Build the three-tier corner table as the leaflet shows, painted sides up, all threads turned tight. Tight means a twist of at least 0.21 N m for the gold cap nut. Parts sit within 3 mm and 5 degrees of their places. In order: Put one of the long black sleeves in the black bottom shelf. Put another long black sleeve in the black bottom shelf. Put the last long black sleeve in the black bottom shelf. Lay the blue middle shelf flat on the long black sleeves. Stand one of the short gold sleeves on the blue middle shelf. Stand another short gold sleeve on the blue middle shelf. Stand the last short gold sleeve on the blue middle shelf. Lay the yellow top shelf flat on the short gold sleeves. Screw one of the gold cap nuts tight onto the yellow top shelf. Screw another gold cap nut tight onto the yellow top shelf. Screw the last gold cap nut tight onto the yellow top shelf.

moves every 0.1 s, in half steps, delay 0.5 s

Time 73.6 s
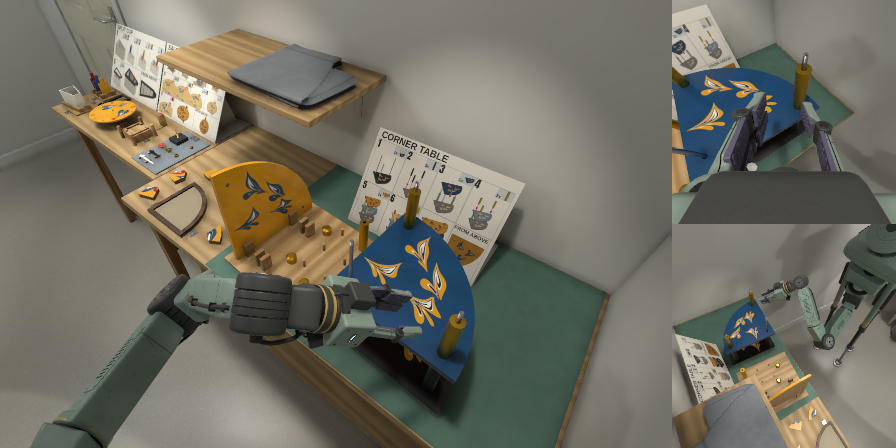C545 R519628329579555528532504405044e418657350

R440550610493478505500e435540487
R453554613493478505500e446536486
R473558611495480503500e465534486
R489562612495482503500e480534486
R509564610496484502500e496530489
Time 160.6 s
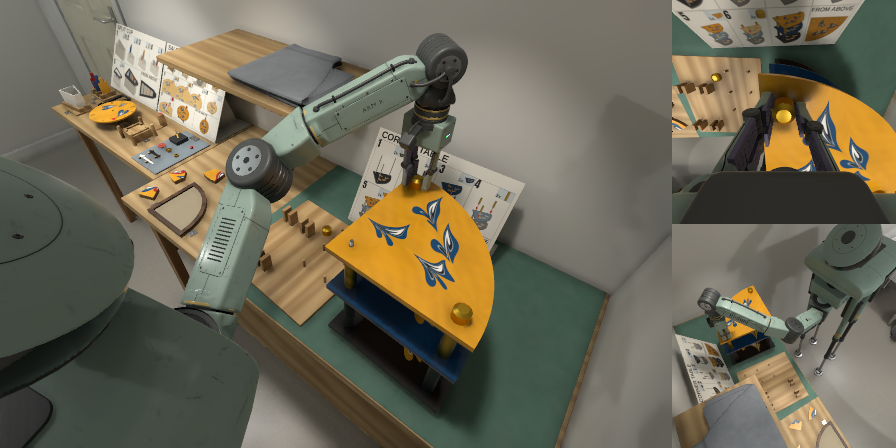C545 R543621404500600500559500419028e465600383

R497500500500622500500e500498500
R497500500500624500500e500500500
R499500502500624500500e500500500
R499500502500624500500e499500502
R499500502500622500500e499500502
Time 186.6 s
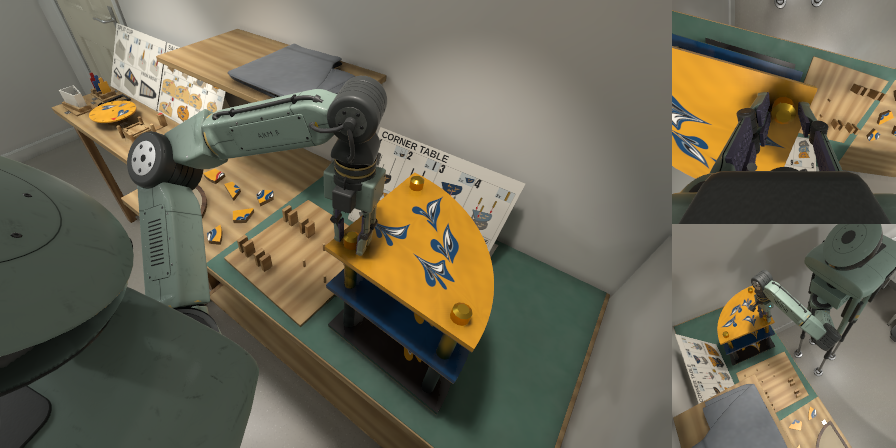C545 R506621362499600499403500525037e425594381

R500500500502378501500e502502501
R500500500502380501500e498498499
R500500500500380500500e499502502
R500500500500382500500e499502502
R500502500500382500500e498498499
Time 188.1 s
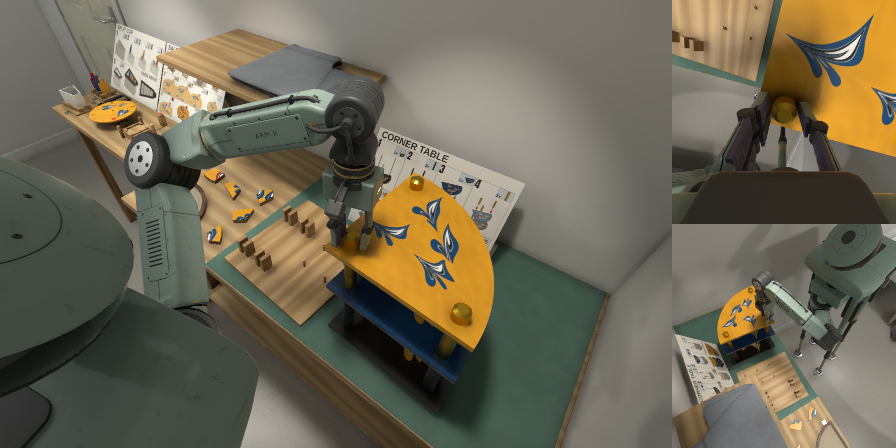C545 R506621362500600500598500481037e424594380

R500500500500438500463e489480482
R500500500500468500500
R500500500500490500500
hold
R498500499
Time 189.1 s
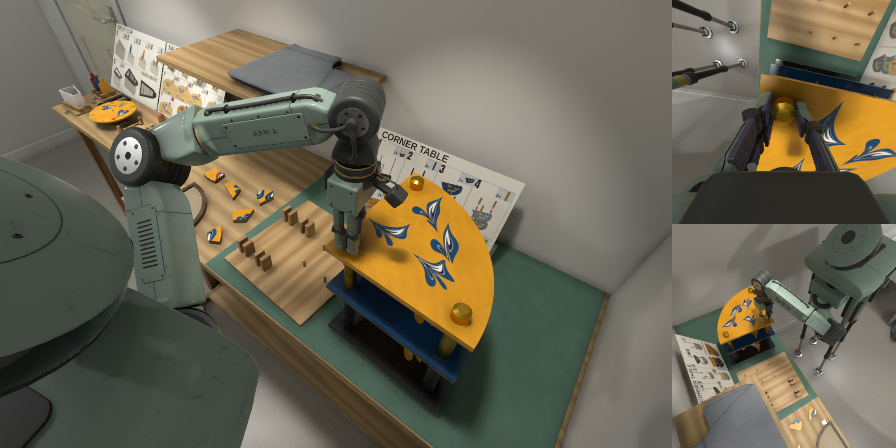C545 R506621362500600500551500586028e422589376

R498500499497622500500
R498500499497626500500e540562545
R497500500499626502500e525534524
R497500500500624500500e508510507
R497500500500624500500e502502501
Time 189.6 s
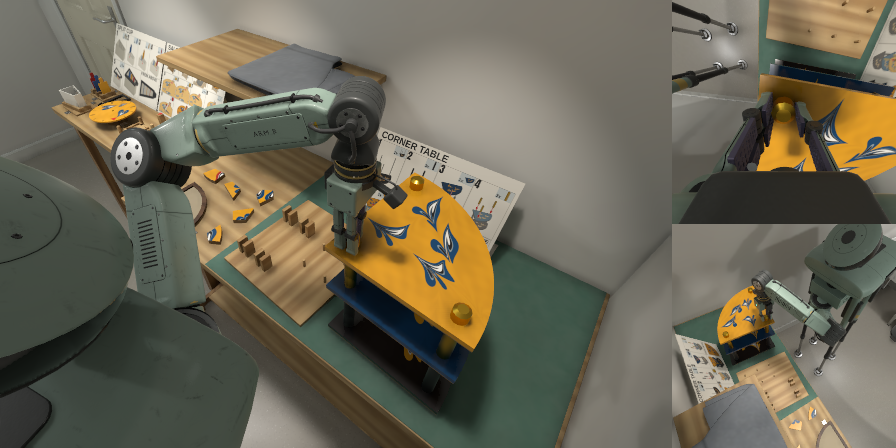C545 R506621362500600501568499573028e425595381

R497500500500626500500e500500500
R497500500500624500500e500500500
R497500500500626500500e500500500
R497500500500626500500e500500500
R499500502500624500500e498498499
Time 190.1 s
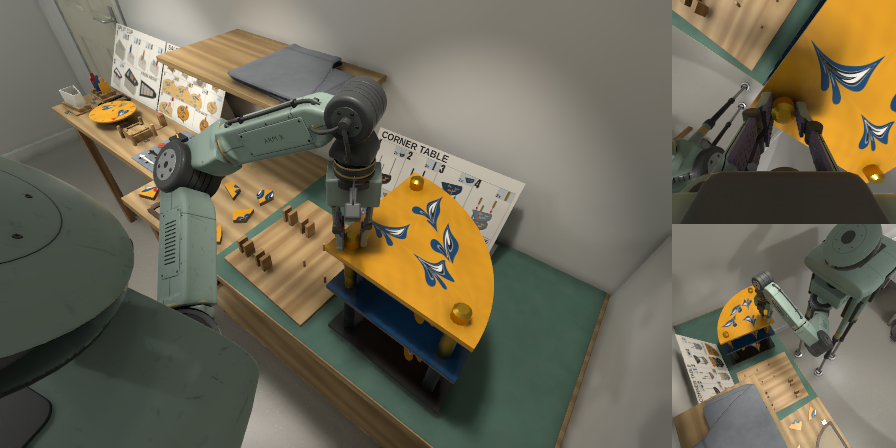C545 R506621362501600500596499472028e430603387

R499500502500622500500e498498499
R499500502500622500500e498498499
R499500502500624500500e498498499
R499500502500624500500e498498499
R499500502500626500500e498498499
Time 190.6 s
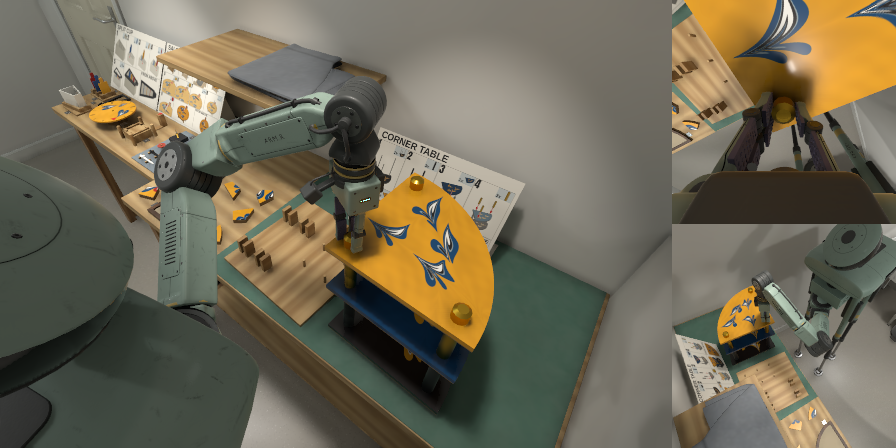C545 R506621362500600499516499401028e431603387

R500500500498624499500e498498499
R500500500498624499500e498498499
R500500500498624499500e500500500
R500500500500624497500e500500500
R500500500498626499500e497500500
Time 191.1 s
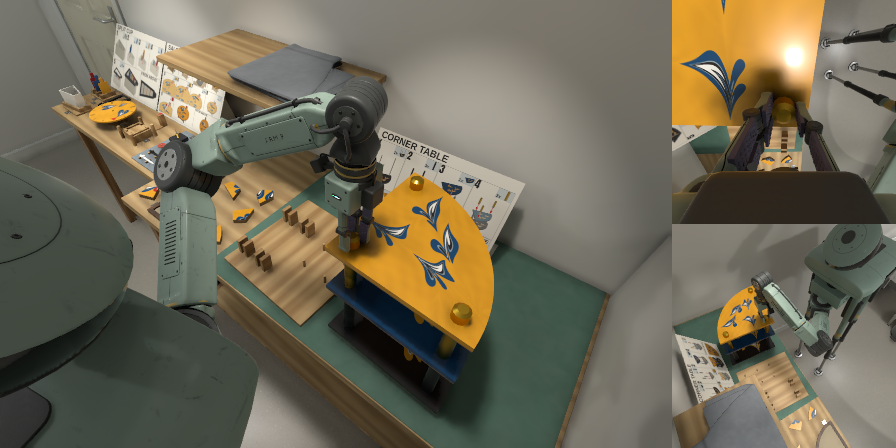C545 R506621362499600499420499441028e431603386

R500500500498624499500e497502500
R498500499498624499500e497502500
R498500499498622499500e496504502
R498500499498616499510e496502502
R498500499498570499509e493500499
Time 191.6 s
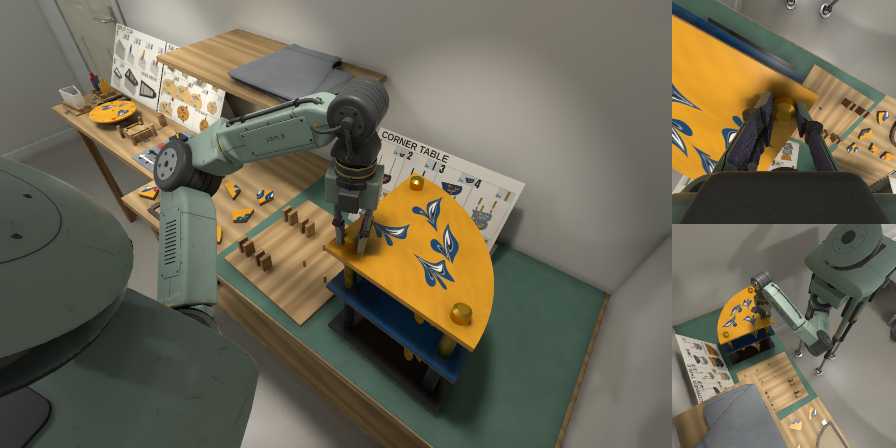C545 R506621362499600500411499545028e431602386

R498500499498508499500
R500500500498446499500e475468476
R500500500499406502500
R500500500500386500500e472458468
R502500501500380500500e486482485
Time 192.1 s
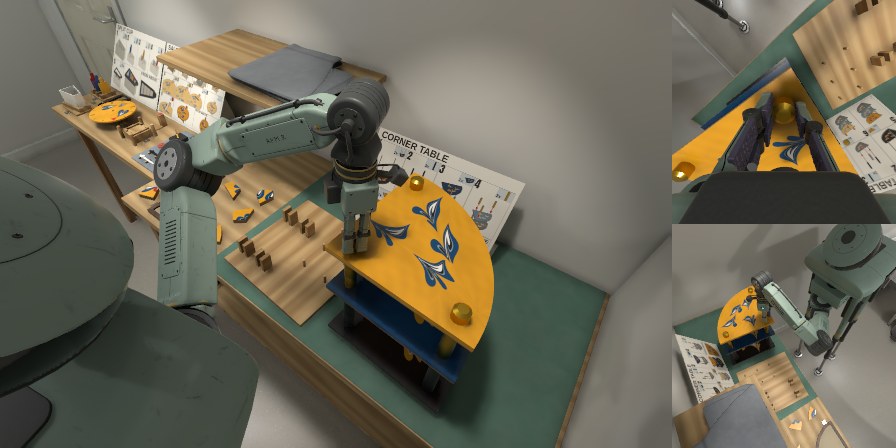C545 R506621362499600501495499600030e430602386

R502500501500380500500e498500499
R500500500500384500500e500504503
R500500500500384500500e500500500
R500500500500380500500e500504503
R500500500500382500500e500504503
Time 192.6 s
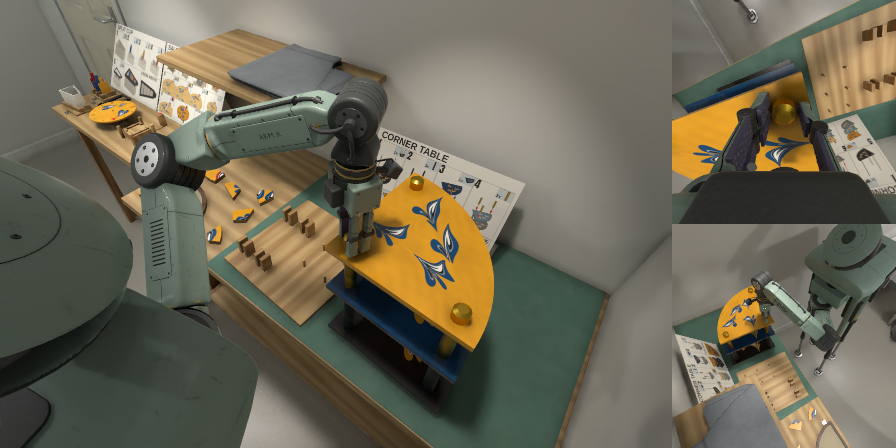C545 R506621362499600500435500576037e425594380

R500500500502382501500e500500500
R500500500500382503500e498496496
R500500500499382502500e500502500
R500500500500382500500e499502502
R500500500500382500500e496498499
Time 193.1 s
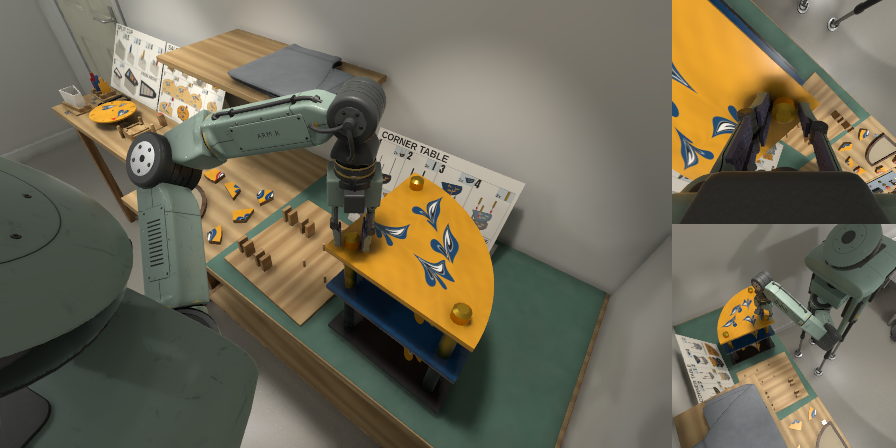C545 R506621362500600499402500481037e425595381

R500500500502382501500e499502502
R500500500500380500500e502502501
R500500500500380500500e498498499
R500500500500380500500e500500500
R500500500500380500500e502502501
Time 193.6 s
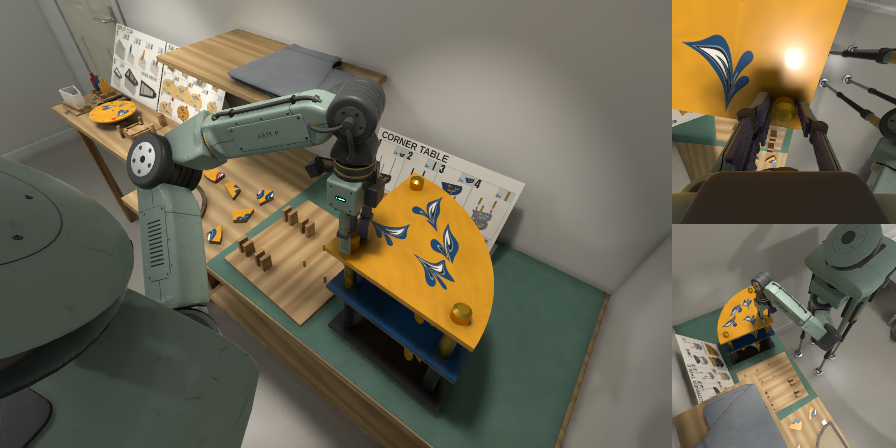C545 R506621362500600499468499405037e424594380

R500500500499382502500e498498499
R500500500499380502500e498494496
R500500500500382500500e498498499
R500500500502382501500e500504503
R500500500500382500500e502502501
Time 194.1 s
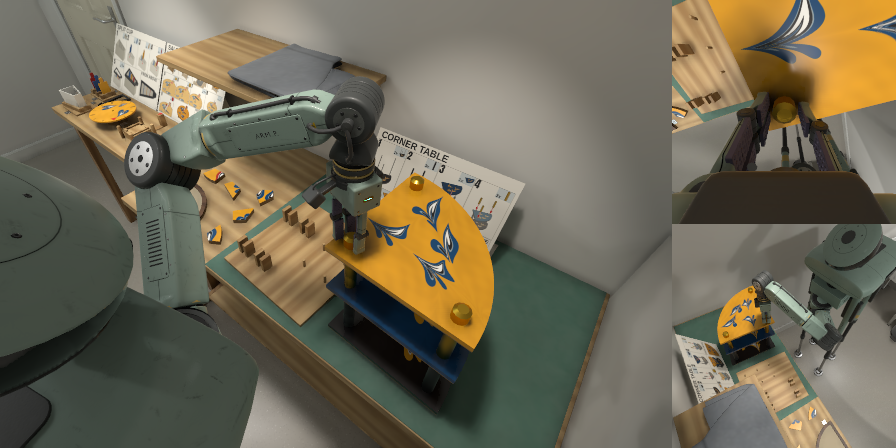C545 R506621362500600500568499426037e424594380

R500500500500380500500e497494495
R500500500500386500500e490482484
R500500500500408500500
R500500500500438500463e490478481
R500498500500468500500
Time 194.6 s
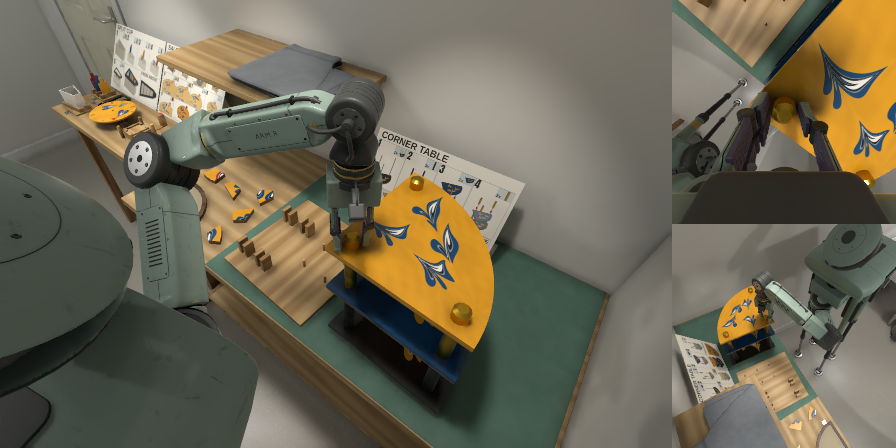C545 R506621362500600500597500524037e424594380

hold
hold
R498500499
hold
hold
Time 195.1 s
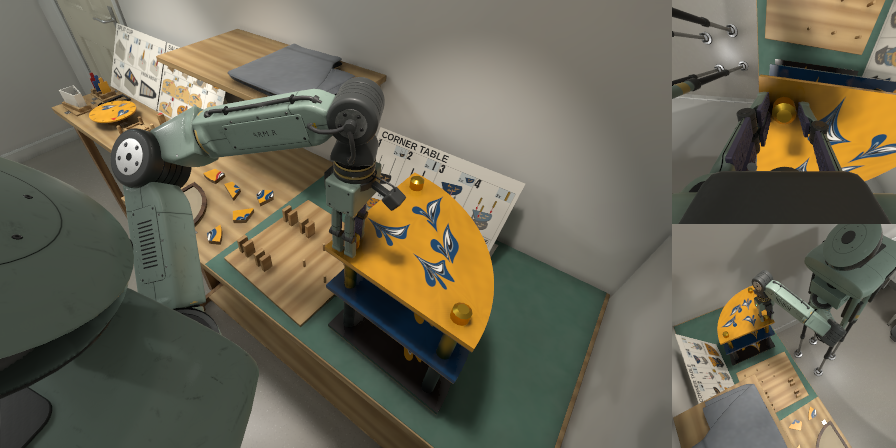C545 R506621362500600500551500586033e422589376

hold
R498500499500550500500
R498500499500598500500
R498500499500622500500
R497500500500626500500e540564545
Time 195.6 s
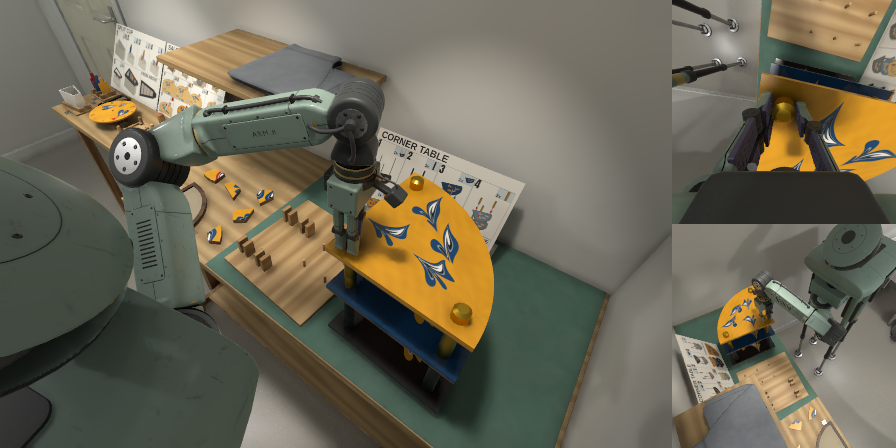C545 R506621362500600500550500587028e422589376

R497500500498628499500e523538525
R497500500498626499500e508514509
R497500500500624500500e500504503
R497500500500626500500e500502500
R497500500498624499500e500502500
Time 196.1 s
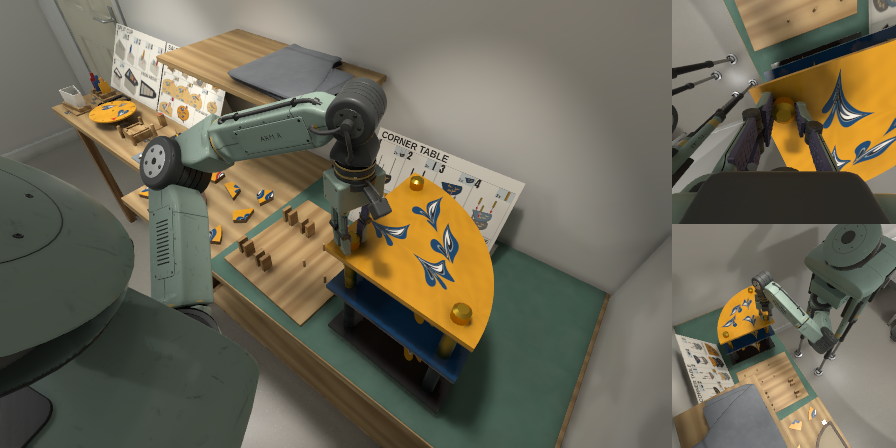C545 R506621362500600500596500528028e429601386

R497500500498624499500e497500500
R499500502500624500500e497500500
R499500502500624500500e500500500
R499500502498628499500e500500500
R499500502498626499500e498498499
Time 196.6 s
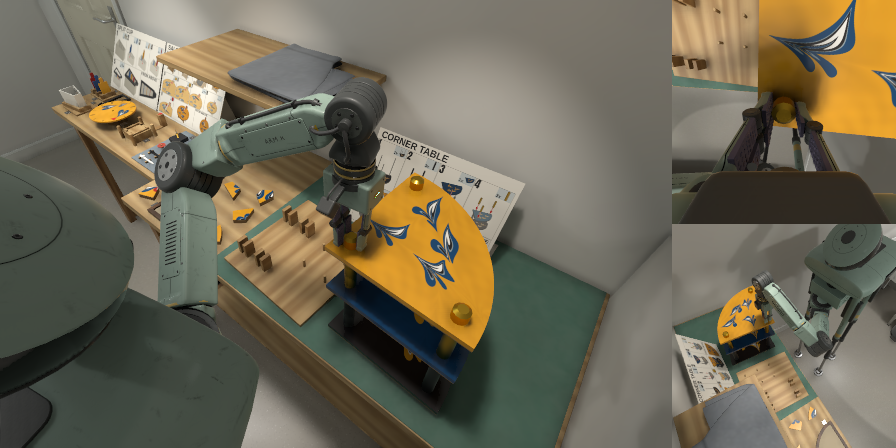C545 R506621362500600500567500426028e431603387

R499500502500624500500e498498499
R499500502500624500500e501498498
R500500500500624500500e501498498
R500500500500626500500e501498498
R500500500500626500500e498498499
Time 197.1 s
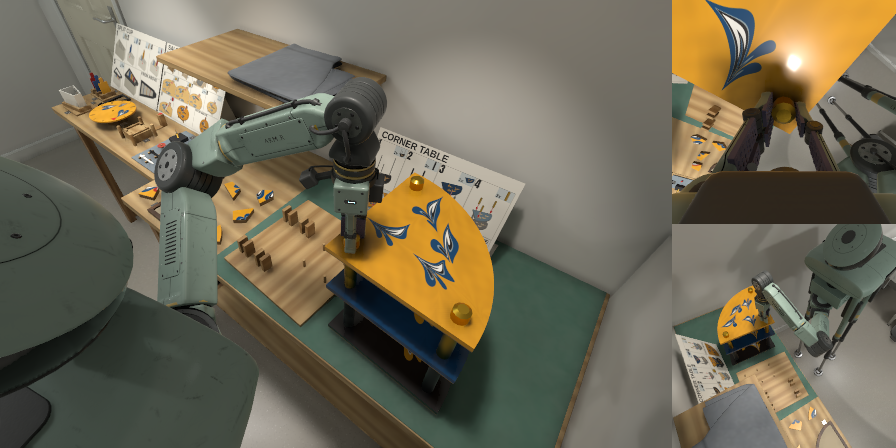C545 R506621362500600499463499407028e430603387

R500500500500626500500e498498499
R500500500500624500500e498498499
R500500500498622499500e500500500
R498500499498626499500e499502502
R498500499498624499500e497500500
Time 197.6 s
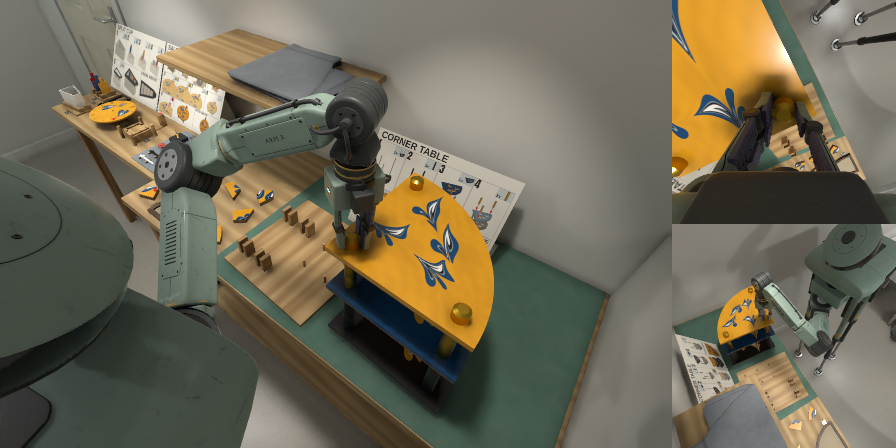C545 R506621362499600499400499492028e431603387

R498500499498624499500e497500500
R498500499498616499510e497502500
R498500499498566499509e494498498
R498500499498508499500
R500500500500446500500e477468478
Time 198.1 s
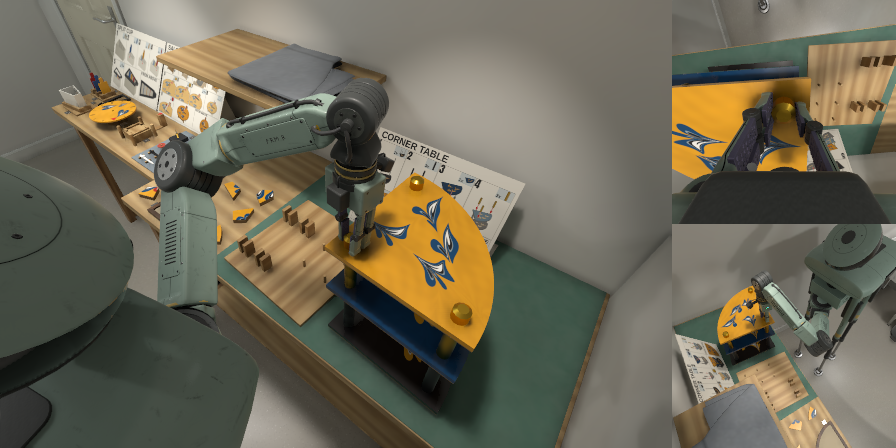C545 R506621362499600500448499585027e431603386

R500500500500404500500e464446462
R500500500500384500500e472458468
R500500500500384500500e489486488
R502500501500382500500e500502500
R502500501500382500500e502502501
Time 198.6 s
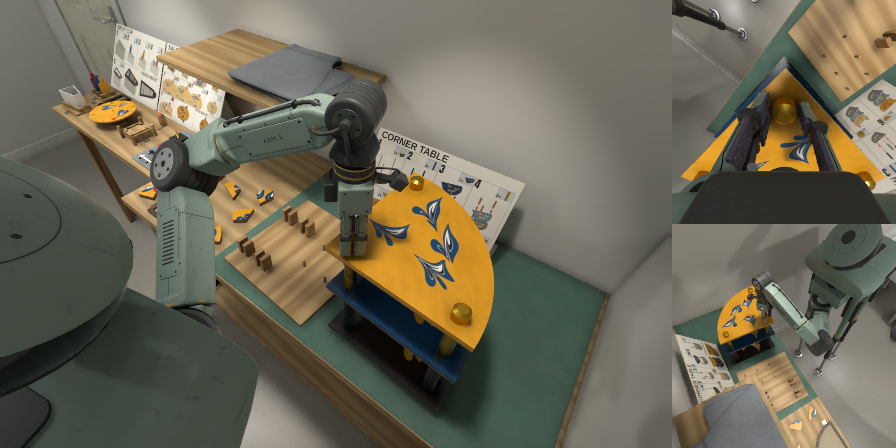C545 R506621362499600500482500598037e428600385

R500500500500380500500e500500500
R500500500499382502500e498498499
R500500500499382502500e500502503
R500500500500382500500e500504503
R500500500502382501500e498500499
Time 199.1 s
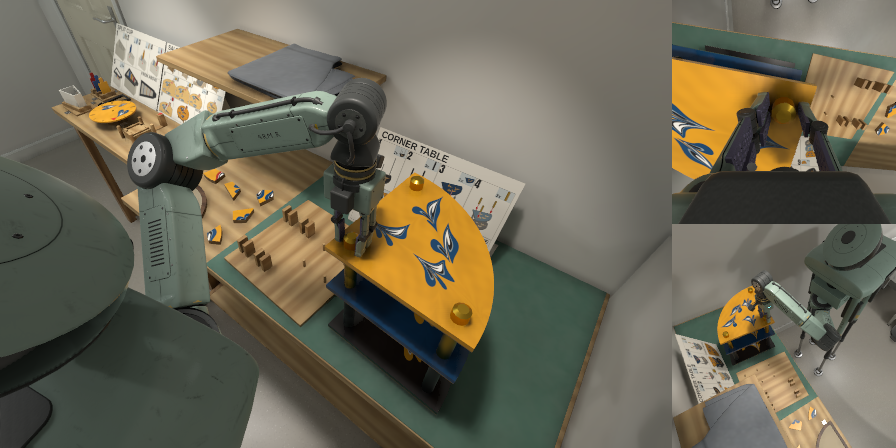C545 R506621362500600500406500533037e425595381

R499500502502380501500e502502501
R500500500500380500500e500502503
R500500500500382500500e497498497
R500500500499382502500e495494493
R500500500500382500500e500500500
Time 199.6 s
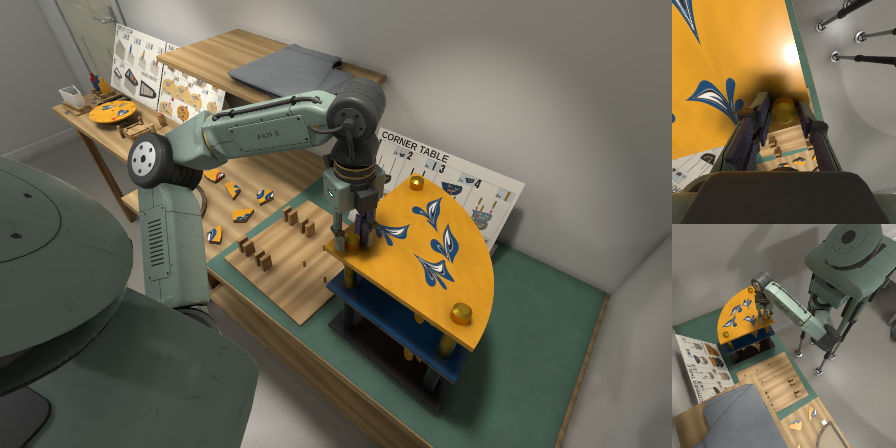C545 R506621362500600499424499435037e425595381

R500500500500382500500e500502503
R500500500500380500500e498500499
R500500500500382500500e500500500
R500500500500382500500e502502501
R500500500499380502500e502500501
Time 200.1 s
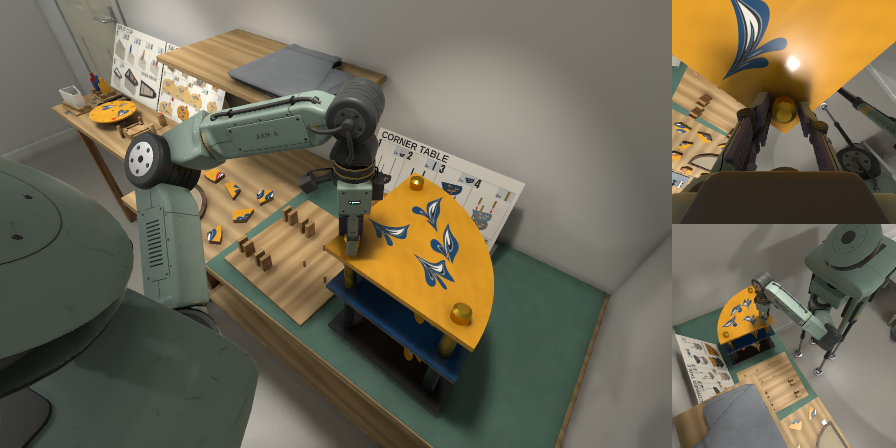C545 R506621362500600499521499402037e424594380

R500500500499380502500e501498498
R500498500502382501500e500496497
R500500500502382501500e502502501
R500500500500380500500e493488489
R500500500500386500500e490484487
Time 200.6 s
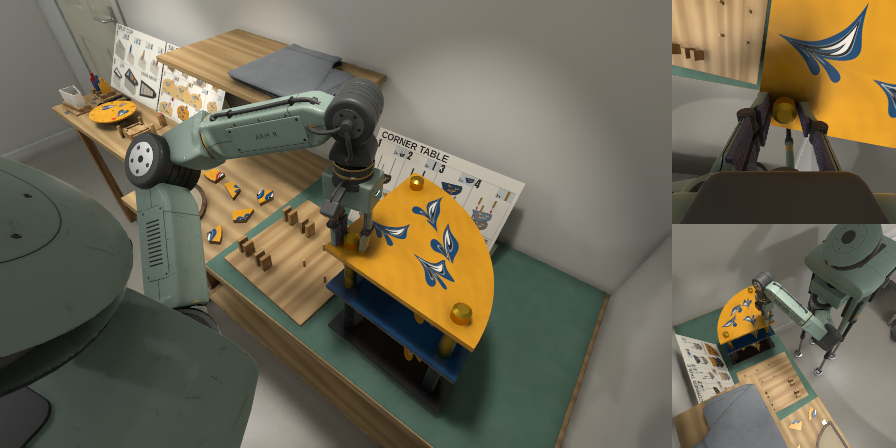C545 R506621362500600500596500472037e424594380

R498500499500410500500
R500500500500438500463e490482484
R500500500500466500500
hold
hold
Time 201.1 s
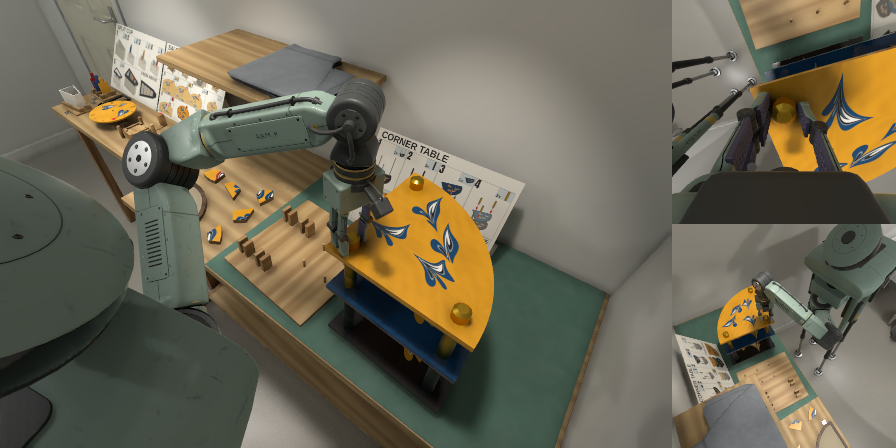C545 R506621362500600500572500569037e423592378

hold
hold
hold
hold
R498500499500550500500
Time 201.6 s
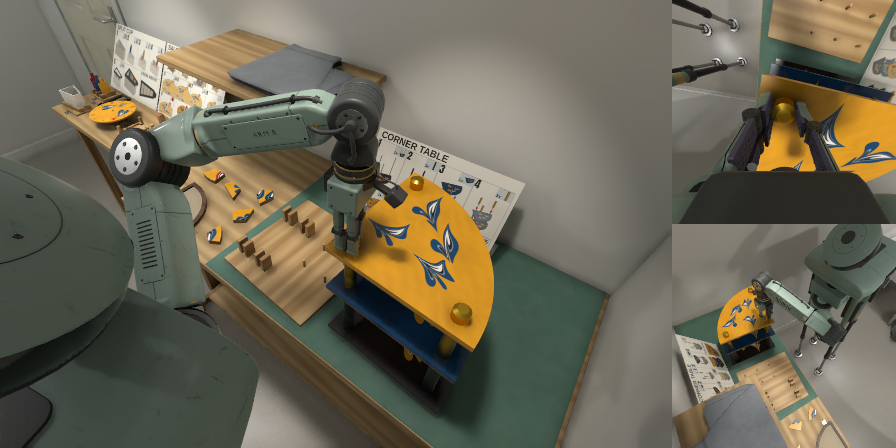C545 R506621362500600500549500587028e422589376

R498500499500600500500
R498500499500626500500
R498500499498626499500e540562545
R498500499498626499500e523538525
R498500499498628499500e508516509
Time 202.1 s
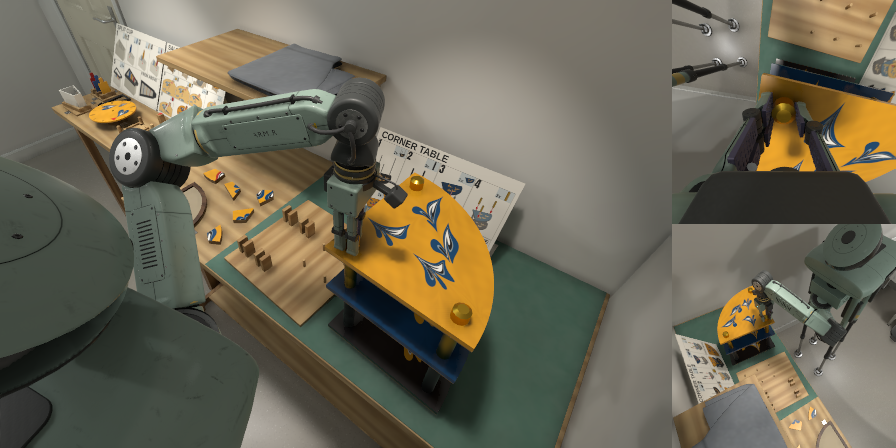C545 R506621362500600500558500581027e423591378

R498500499498626499500e500506503
R498500499498626499500e499502502
R498500499498626499500e497502500
R497500500498628499500e497502500
R497500500498628499500e499504502
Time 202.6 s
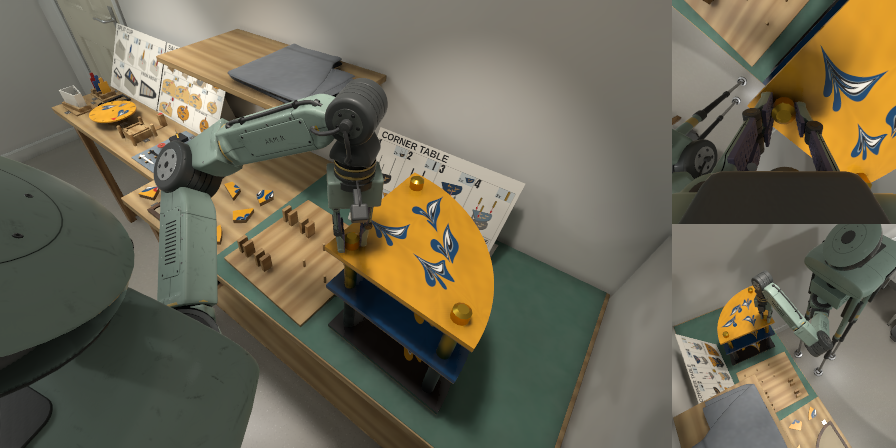C545 R506621362500600500599500484027e431603387

R497500500498624499500e499502502
R497500500497626500500e497502500
R497500500497626500500e497500500
R497500500497628500500e499502502
R497500500497628500500e500500500
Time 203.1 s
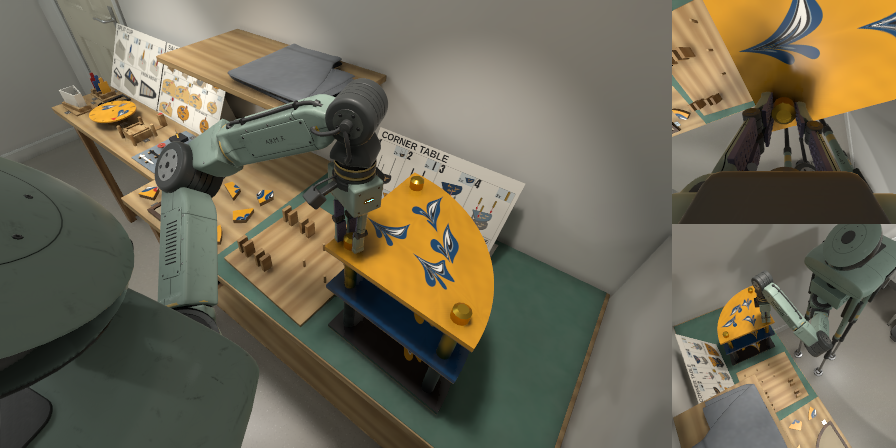C545 R506621362500600500530500404027e431603387

R499500502497624500500e500500500
R499500502499624502500e500500500
R499500502499626502500e500500500
R499500502499624502500e501498498
R499500502500626500500e501498498
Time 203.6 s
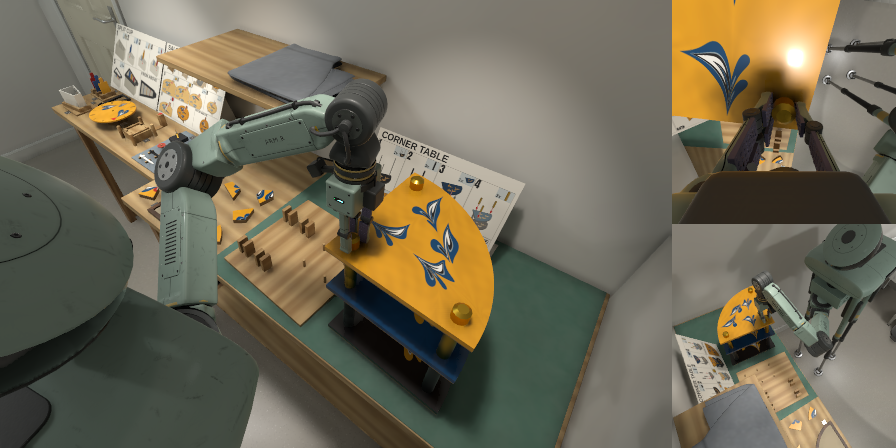C545 R506621362500600500427500432027e431603387

R500500500500624500500e500498500
R500500500500626500500e500498500
R500500500500626500500e500498500
R500500500500624500500e500500500
R500500500500614500510e498500499
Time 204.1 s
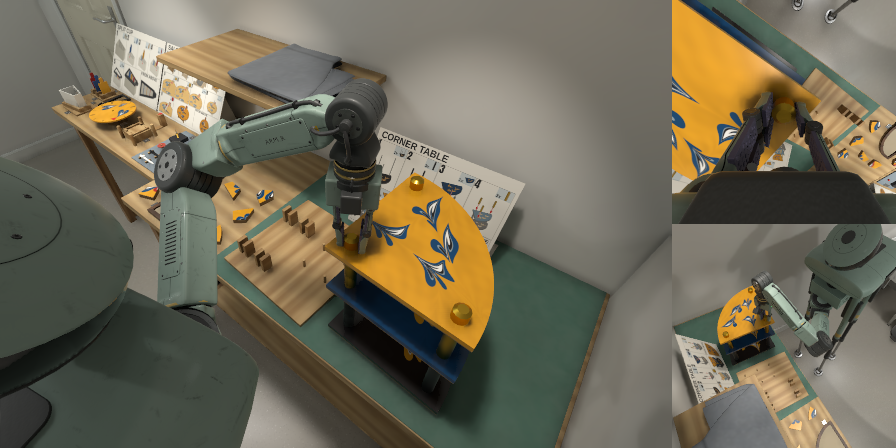C545 R506621362500600499406500535027e431603387

R500500500500568500509e495496496
R500500500500508500500
R500500500500446500500e474466478
R500500500500404500500
R498500499500384500500e470458467
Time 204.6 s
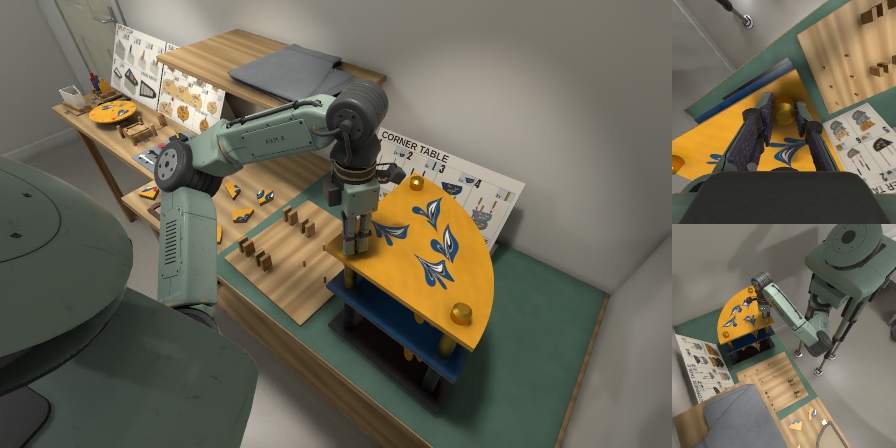C545 R506622362499600500489500599027e431603387

R500500500500380500500e487482484
R502500501500378500500e497498497
R500500500500378500500e500502503
R498500499500378500500e499502502
R500500500500380500500e502502501
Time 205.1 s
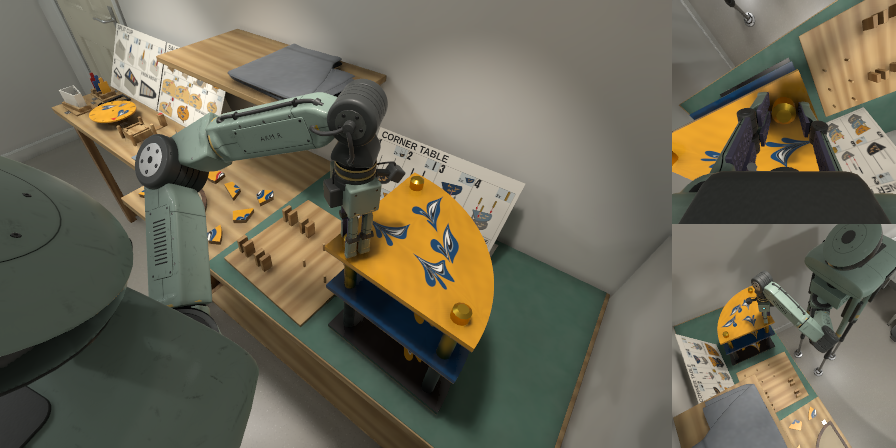C545 R506622362499600500445500583037e425595381

R500500500499380502500e502502501
R500500500499380502500e501498498
R500500500502380501500e502502501
R500500500502378501500e502502501
R500500500500380500500e497498497
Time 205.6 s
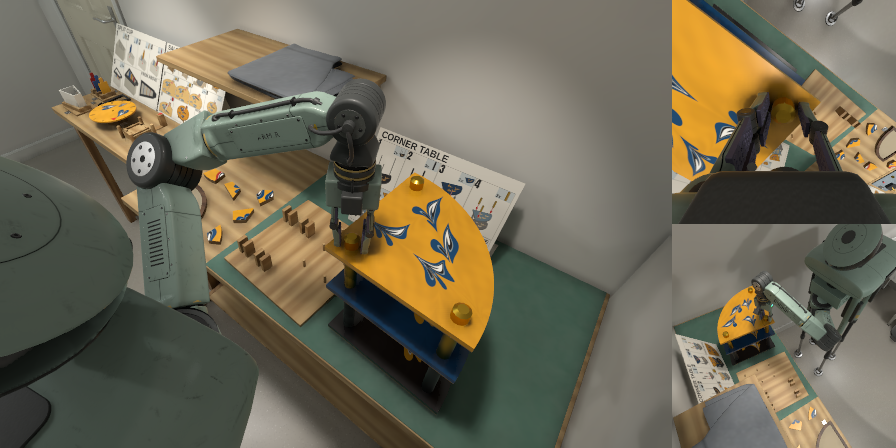C545 R506622362500600499401500489037e425595381

R499500502500378500500e500500500
R500500500500380500500e500500500
R500500500499380502500e498498499
R500500500499378502500e500500500
R500500500500384500500e498498499
